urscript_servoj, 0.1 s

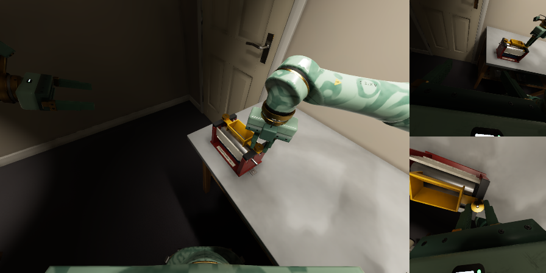R joints 99 45 -84 120 -128 117 62, 429 -170 140, -1 0 -100, -43 -90 1, 27. L joints 68 82 -52 96 -59 64 -79, 537 354 250, 47 -77 -44, -86 -52 0, 110. Torso joints 256. Base. Head 0 50. Camera 178 1 486, 64 0 -77, 0 -100 0
servoj([1.7206, 0.7780, -1.4666, 2.1007, -2.2324, 2.0356, 1.0906]) # right
rq_move(192) # right
servoj([1.1894, 1.4336, -0.9017, 1.6825, -1.0240, 1.1248, -1.3757]) # left
rq_move(0) # left
set_torso([0.256])
set_base([0.000, 0.000, 0.0000])
set_head([0.0009, 0.8720])

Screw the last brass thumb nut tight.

servoj([1.6631, 0.7723, -1.3979, 2.0989, -2.3042, 2.1074, 1.5409]) # right
rq_move(255) # right
servoj([1.1902, 1.4320, -0.9020, 1.6828, -1.0263, 1.1241, -1.3733]) # left
set_base([0.000, 0.000, 0.0002])
set_head([0.0013, 0.8708])
